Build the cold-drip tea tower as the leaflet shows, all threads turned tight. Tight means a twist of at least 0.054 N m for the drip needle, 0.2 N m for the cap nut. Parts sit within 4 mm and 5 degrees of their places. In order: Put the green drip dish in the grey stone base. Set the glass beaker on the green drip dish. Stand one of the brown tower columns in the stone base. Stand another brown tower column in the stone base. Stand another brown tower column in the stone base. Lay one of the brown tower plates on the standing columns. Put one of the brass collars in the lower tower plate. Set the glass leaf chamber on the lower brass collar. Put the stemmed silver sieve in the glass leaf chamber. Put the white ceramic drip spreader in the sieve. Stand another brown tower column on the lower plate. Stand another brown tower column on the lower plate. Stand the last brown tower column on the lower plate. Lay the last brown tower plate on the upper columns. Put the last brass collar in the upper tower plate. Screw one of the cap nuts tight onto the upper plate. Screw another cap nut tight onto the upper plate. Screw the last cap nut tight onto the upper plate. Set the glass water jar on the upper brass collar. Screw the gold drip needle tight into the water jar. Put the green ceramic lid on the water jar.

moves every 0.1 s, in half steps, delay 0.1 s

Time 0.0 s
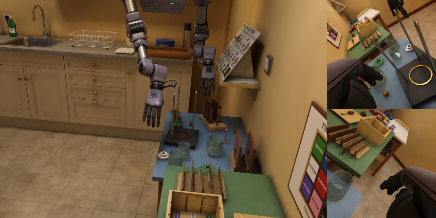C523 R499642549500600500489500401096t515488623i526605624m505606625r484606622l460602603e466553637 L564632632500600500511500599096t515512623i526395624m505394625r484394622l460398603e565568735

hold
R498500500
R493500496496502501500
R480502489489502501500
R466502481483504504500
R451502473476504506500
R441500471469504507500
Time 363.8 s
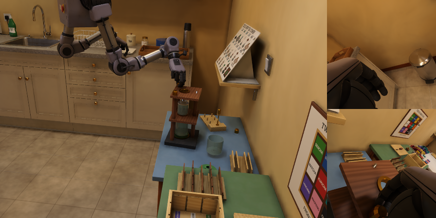C523 R527619616500600500535500406022t515527624i522565625m505563624r488543556l472540550e445597616 L430615754500600506411502455030t515476625i523430625m505431625r489460566l473463559e348598698

R500500500500484500500t500501500m500501500
R500500500500460500500i500499500
R498502500500434500500
R500502500500410500500
R500500500500400500500
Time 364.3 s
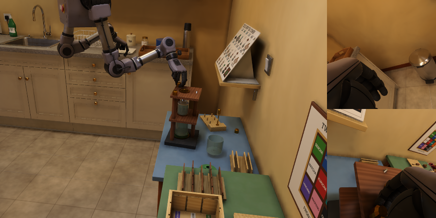C523 R527620616500600500566500425023t516527624i522566625m505565624r488543556l472540550e439599612 L430615754500600506411502455030t515476625i523430625m505431625r489460566l473463559e348598698

R500500498500396500500
R500498498502396499500
R500498500502398499500
R500498500502394500500
R500500500502396500500
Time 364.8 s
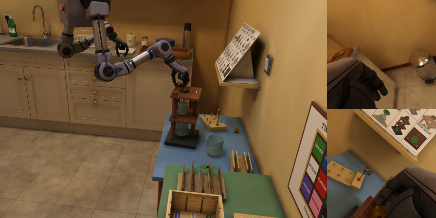C523 R527620616500600499600500509023t516527624i522566625m505565624r488543556l472540550e433597583 L430615754500600505411502455030t515476625i523430625m505431625r489460566l473463559e348598698

R500498500502394500500
R498500500504398501500
R498500500503398503500
R500498498503398503500
R500500500504396501500
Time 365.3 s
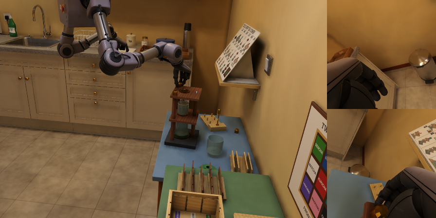C523 R527620616500600498550501586023t516528624i522566625m505565624r488543556l472540550e447577551 L430615754500600505411502455030t515476625i523430625m505431625r489460566l473463559e348598698

R500500500502398500500m500501501r500498505l500498504
R500498500501408502500t499499500m500498501r501497510l501497509
R500498502501428502500t500510498i500496499m500497499
R500498502501472502500t502526491i499488496m500489495r500500503l500500502
R500500500500520502500t505539482i498481493m500484492r500500497l500500498
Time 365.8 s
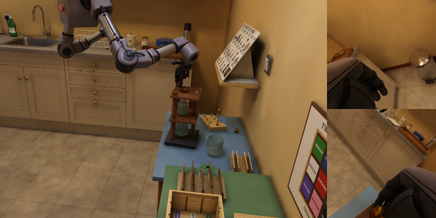C523 R527619616501600500476500597020t515529624i522564625m505563624r489540565l473537559e462576560 L430615754500600506411502455030t515476625i523430625m505431625r489460566l473463559e348598697

R500500500500562502500t505539481i498481493m500484493r500500497
R500500500500590500500i498480492m500483492r500500497l500500498
R500500502500602500500t505536483i498481493m500484493r500500497l500500498
R500500502500604498500t505534485i499482494m500485494l500500498
R500500502500602498500t504530487i499484495m500487495r500501497l500501498
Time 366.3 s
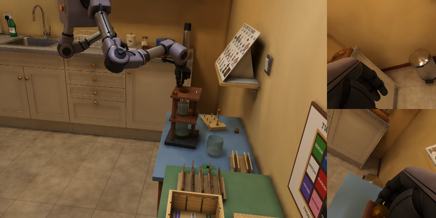C523 R527620616499600500543501590017t515531624i522563625m505563624r489540560l473537555e452573550 L430615754500600505411502455030t515476625i523430625m505431625r489460566l473463559e348598698

R501500502500602500500t504527490i499487496m500490496r500501497l500501498
R502500500500604500500t503522492i499489497m500491497l500501498
R502500500498604500500t503519494i499491497m500493497r500501498l500501498
R502500500498602500500t502516495i499492498m500495498
R502500500498606500500t502515496r500502499l500501499
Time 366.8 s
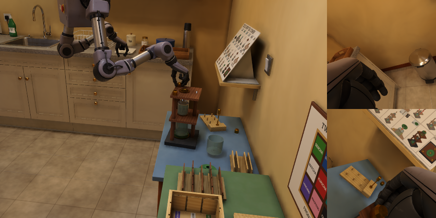C523 R527620616500600501598500519018t515530624i522564625m505563624r488542556l473539552e435591569 L429615754500600506411502455030t515476625i523430625m505431625r489460566l473463559e348598697

R500500498498606501500t502516495l500501499
R500500500498604501500t502518494i499491497m500494498
R500500500495604503500t502519494
R500500500495604503500t502518494
R500498500498592501500t501508498i500496499m500497499
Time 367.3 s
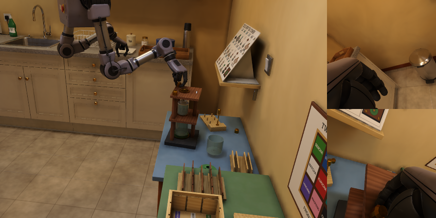C523 R527620616500600501572501431018t515530624i522564625m505563624r488543555l472540551e435600605 L429615754500600506411502455030t515476625i523430625m505431625r489460566l473463559e348598697

R498498500498570501500t501500500i500500501m500500499
R498500500498528501500t501499500i500501500m500501500
R500500500500478502500i500501500
R500502498500436502500t500500499i500501499m500501500
R500500500500412500500t500499500i500501500m500502500
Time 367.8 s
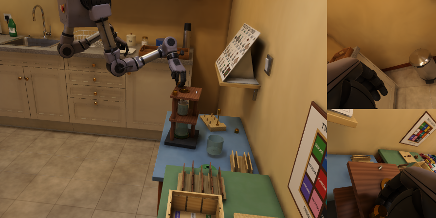C523 R527619616500600500553500415022t515528624i522566625m505564624r488543555l472540551e442598614 L430615754500600506411502455030t515476625i523430625m505431625r489460566l473463559e348598698

R500500500500400500500m500501500
R500500498500396500500
R500498498502394499500m500501500r500498504l500499503
R500498500502394499500l500499504
R500500502502394500500l500499503
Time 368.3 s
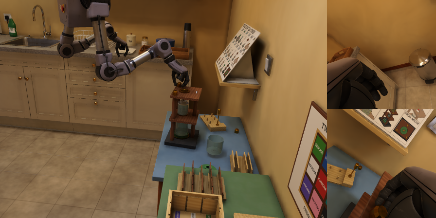C523 R527619616500600499599500490025t515526624i522567626m505566624r488542558l472539552e433599591 L430615754500600505411502455030t515476625i523430625m505431625r489460566l473463559e348598698

R500500502502394500500
R498500501504398501500r500500501
R498500500504394501500l500500501
R498500500501396502500
R500500500501396502500i500501500
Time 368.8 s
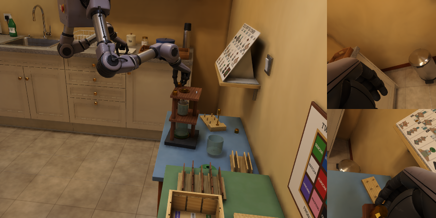C523 R527620616500600499566501575025t515526624i522566625m505566624r488542560l473539555e443581555 L430615754500600505411502455030t515476625i523430625m505431625r489460566l473463559e348598698

R500500500503396503500
R500498498504396501500i500499500m500501501r500498506l500499504
R498498500504410501500t500504500i500499500m500498501
R498498501501430502500t500505500m500496501
R500498502500472502500t500506499i500496499m500497499
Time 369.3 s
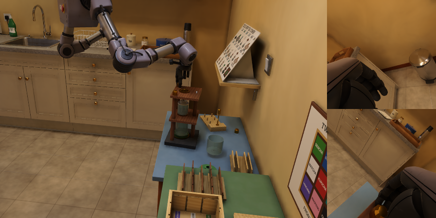C523 R527620616501600500490500600024t515527624i522567626m505566625r489540565l473538558e460575557 L430615754500600506411502455030t515476625i523430625m505431625r489460566l473463559e348598697

R501500502500520502500t501519494i499489497m500492496r500501498l500500499
R500502500500562500500t503531488i499484495m500488494r500500497l500500497
R498500500500588500500t503531487r500500497
R500500500500598500500t505530488i499485495m500487495r500500497l500500498
R500500502500602500500t506528489m500487495r500500497l500500498
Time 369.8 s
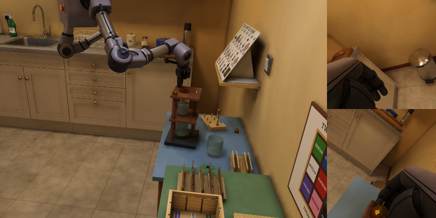C523 R527620616499600499525501597017t513531624i522564625m505563624r489540563l473538556e456573552 L430615754500600505411502455030t515476625i523430625m505431625r489460566l473463559e348598698

R501500502500602498500t506526490i499486496m500488495r500500497l500500498
R502500500500604498500t507524491i499488496m500489495r500500497l500500498
R500500502500604498500t508520493i499490497m500494497r500501497l500501498
R500500502498604500500t510518494i499490497m500495498l500501498
R500500502498604500500t511528489i499485495m500491496r500501498l500501498
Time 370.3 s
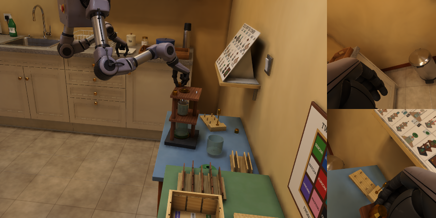C523 R527620616500600501593500537016t510531624i522564625m505561623r488541558l473538553e438587561 L430615754500600506411502455030t515476625i523430625m505431625r489460566l473463559e348598698

R499500506498604500500t511532486i498482493m500491496r500501499
R498500508500604502500m500492497r500501499l500501499
R501498511500604502500i498479493m500495499r500501499
R503498511498604501500t508527488i499482494m500495498r500501499l500501499
R506498510498604501500t506522492i499486496m500498500
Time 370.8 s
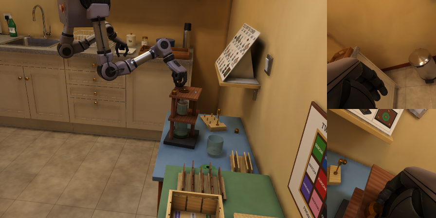C523 R526620615500600501584500445000t513540621i522560624m505551620r488542556l472540551e433600599 L429615754500600506411502455030t515476625i523430625m505431625r489460566l473463559e348598697

R504498509500588502500t499499501i500501500m500499499
R504498509500572500500t497486505i501509502r500499501l500500501
R504498509500546500500t497484505i501510502m500501500r500499502l500499502
Rt498483504i501508501m500502500
Rt499484504i500505501m500503500
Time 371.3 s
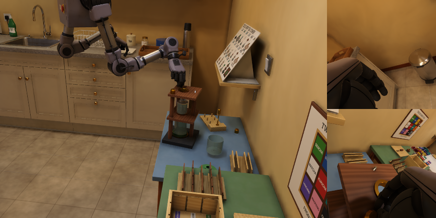C523 R527619615501600500535499406000t513547619i522563625m505555622r488542557l472540552e444598615 L430615754500600506411502455030t515476625i523430625m505431625r489460566l473463559e348598697

Rt499483504i500504500m500504500
Rt501477505i500505500m500507501r500499503l500499502
Rt503474506i500503500m500508502r500499505l500499504
Rt504471506i500501500m500508503r500499506l500499505
Rt507473505i500499500r500499505l500499504
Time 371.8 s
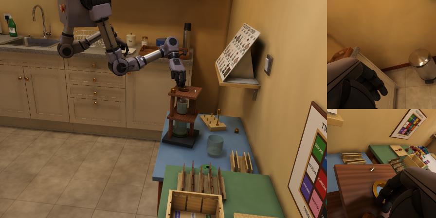C523 R527619615501600500535499406017t510534621i522569625m505564623r489541561l473538555e444598615 L430615754500600505411502455030t515476625i523430625m505431625r489460566l473463559e348598698

Rt508476503m500503501
R502502507500500502500t509491501i500501500m500501501r500500502l500500502
R501500502500494502500t500506499
R501502504500482502500t498523497i500496499m500495499r500500499l500501500
R503502505500474502500t497506499i500499500m500499500r500500501l500500501
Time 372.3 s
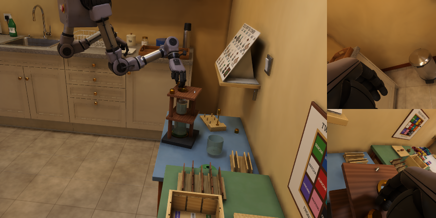C523 R527619616500600500538500408039t518514625i523570625m505568625r489540566l473538559e444598616 L430615754500600506411502455030t515476625i523430625m505431625r489460566l473463559e348598698

R503500505500470500500t499506499m500498499r500500501l500499500
R506500501500468500500t501520495i500494498m500492497r500500499l500500499
R505500503500466500500t503535488i499485495m500485493r500500497l500500497
R503500503500466500500t504541484i499482494m500483492
R506496500500466498500t504535486i499490497m500491496r500500497l500500498
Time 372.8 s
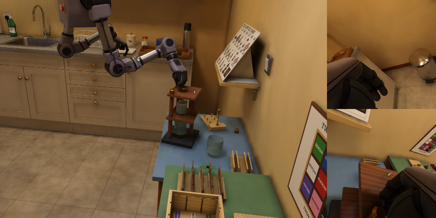C523 R528620619499600500563500422017t515527623i522561623m505556621r489540564l473538558e440599613 L429615754500600506411502455030t515476625i523430625m505431625r489460566l473463559e348598698

R508496500500466498500t503528490m500493498r500500497l500500498
R510496502500466498500t502520494i500494499m500497500l500500498
R510498502500464498500t500511497i500497500m500501501r500500497l500500498
R509498504500464498500t499504500i500501501m500505503l500500498
R507498506500462500500t498503500i500502501m500505502r500501497l500501498
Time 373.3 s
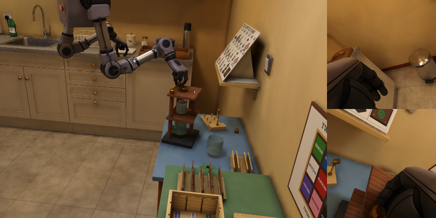C523 R528620619500600500584500446018t516526624i522562624m505557623r489540560l473538555e435600607 L429615754500600506411502455030t515476625i523430625m505431625r489460566l473463559e348598698

R503498503500464500500t499502500l500501498
R501500502500464500500t500501500i500503501r500502500l500501499
R501500504502464500500m500501500r500501502l500500501
R499500504502466500500t500500499i500502500r500500503l500500502
R498500501500470500500r500499503l500500503
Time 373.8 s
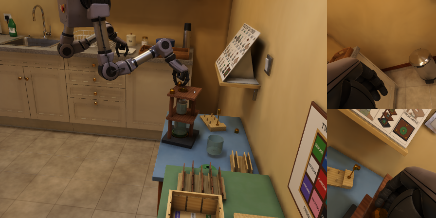C523 R529620620500600500597500476024t515524624i522565625m505562624r488542559l473539553e434600599 L430615754500600506411502455030t515476625i523430625m505431625r489460566l473463559e348598698

R497500503500472500500t500502500i500499500m500499501r500499503l500499503
R495500503500472500500t500503500m500498500
R495500503502478500500t500505500i500497500m500496500l500500501
R498502501502490500500t500503500i500498500m500496499r500500499l500501499
hold
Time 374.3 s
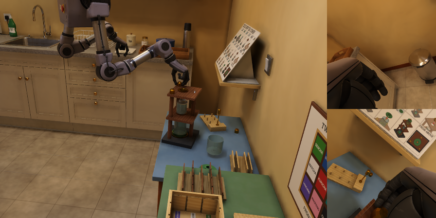C523 R528619621500600500600500499021t515527624i522563625m505563626r489541562l473538557e433599591 L430615754500600505411502455030t515476625i523430625m505431625r489460566l473463559e348598698

Rt500501500
Rt500509498i500497499m500493497
Rt502520494i499491497m500488495r500501499l500500499
Rt503532487i499485494m500482491r500501498l500500498
Rt504538482i499483493m500478488r500501497
R500500502500512500500t504533485i499485494m500479489l500501498
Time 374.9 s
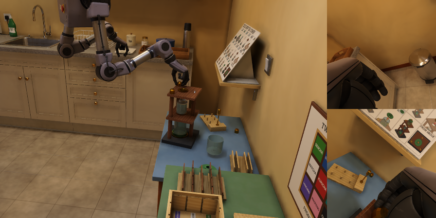C523 R528620621500600500600500499017t515530623i522560624m505563626r488542560l473539554e433599590 L430615754500600506411502455030t515476625i523430625m505431625r489460566l473463559e348598698

R500500500500528500500t503525490i499490496m500483492r500501497l500501498
R500500500500548500500t504527489i499489496m500482491l500501498
R500500502500566500500t505531487i499487495m500480490r500501498l500501498
R500500502500576500500t507535484i499485494m500478489
R498500500500580502500t508536483m500476488
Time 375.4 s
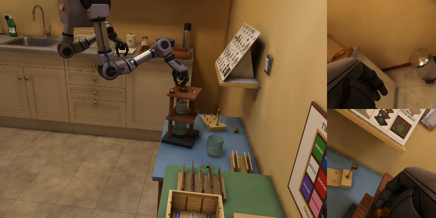C523 R528620621500600501592500461015t514531623i522559624m505564626r488543556l472540551e433600602 L430615754500600506411502455030t515476625i523430625m505431625r489460566l473463559e348598697

R497500497498572501500m500475487
R495500495498556501500t502530486i499491496m500476487
R493502494500538502500t497502499i500499500m500494497
Rt498483506i500499500m500513505
Ri500499499m500514505
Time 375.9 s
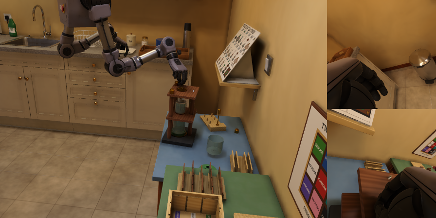C523 R528619620501600501562500421000t518549617i521557623m505552621r488543556l472540551e439599615 L430615754500600506411502455030t515476625i523430625m505431625r489460566l473463559e348598697

Rt498485505i500500499m500511504
Rt497487504m500505501
Rt497488503i500502500m500503500
Rt496485503i500503500m500504500
Rt495483504i500503501
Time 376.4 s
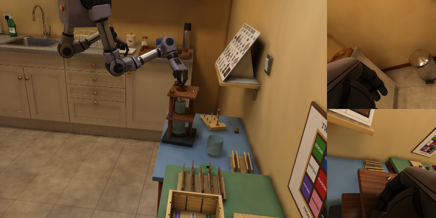C523 R529619621500600501562500421009t521538621i521558622m505566625r488543556l472540551e440599616 L430615754500600506411502455030t515476625i523430625m505431625r489460566l473463559e348598698

Rt494485503
Rt494488502
hold
Rt497499500
Rt499502500
